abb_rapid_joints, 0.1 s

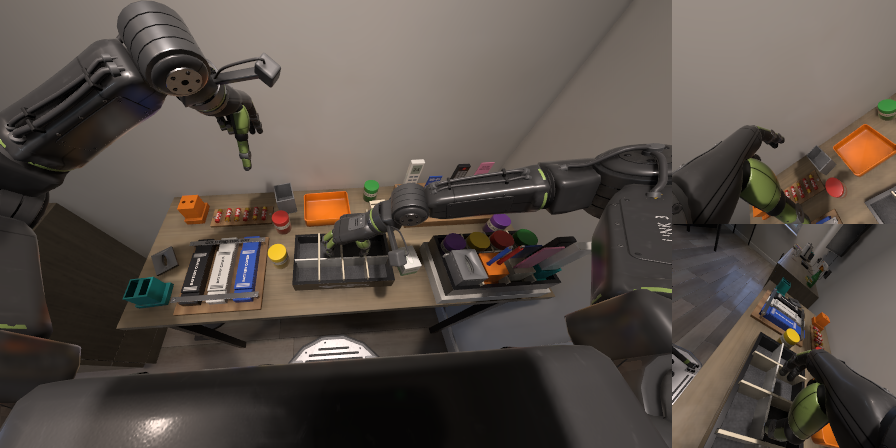R joints 87 43 -113 120 74 -31 0, 359 -48 98, 2 2 -100, 17 98 3, 64, tips 15 7 125, 24 86 126, 6 86 126, -10 40 63, -22 40 56. L joints 87 41 -66 112 61 -97 63, 502 148 326, 0 0 -100, -100 0 0, 96, tips 15 12 123, 23 -106 124, 6 -106 125, -10 -40 67, -21 -39 59. Torso joints 463. Base. Head -3 56. Camera 95 -4 620, 56 -3 -83, -6 -100 0
T_ROB_R: MoveAbsJ [86.6,43.2,-113.0,119.6,73.7,-30.9,-0.1], vmax, fine, tool0;
T_ROB_R: g_MoveTo 64.3;
T_ROB_R: Set_thumb [14.5,6.8,124.6];
T_ROB_R: Set_index [23.9,86.2,125.5];
T_ROB_R: Set_middle [6.2,86.0,125.7];
T_ROB_R: Set_ring [-9.8,40.4,62.6];
T_ROB_R: Set_little [-22.0,40.3,56.5];
T_ROB_L: MoveAbsJ [86.5,41.2,-65.7,112.4,61.1,-96.6,62.9], vmax, fine, tool0;
T_ROB_L: g_MoveTo 96.0;
T_ROB_L: Set_thumb [15.1,12.3,123.0];
T_ROB_L: Set_index [23.2,-105.6,124.3];
T_ROB_L: Set_middle [6.1,-106.2,125.3];
T_ROB_L: Set_ring [-9.9,-39.7,66.7];
T_ROB_L: Set_little [-21.4,-38.7,59.5];
Set_torso [463.1];
Set_base [0.0,0.0,0.0];
Set_head [-3.4,55.7];

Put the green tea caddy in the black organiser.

T_ROB_R: MoveAbsJ [84.6,45.0,-110.1,119.5,65.0,-33.4,12.9], vmax, fine, tool0;
T_ROB_R: g_MoveTo 66.2;
T_ROB_R: Set_thumb [14.6,5.9,124.5];
T_ROB_R: Set_index [24.0,87.4,125.3];
T_ROB_R: Set_middle [6.4,87.0,125.7];
T_ROB_R: Set_ring [-9.8,40.3,64.0];
T_ROB_R: Set_little [-21.8,40.3,57.3];
T_ROB_L: Set_thumb [15.1,12.0,123.1];
T_ROB_L: Set_index [22.6,-105.7,124.2];
T_ROB_L: Set_middle [6.2,-106.2,125.3];
T_ROB_L: Set_ring [-9.8,-39.7,66.9];
T_ROB_L: Set_little [-20.9,-39.0,59.4];
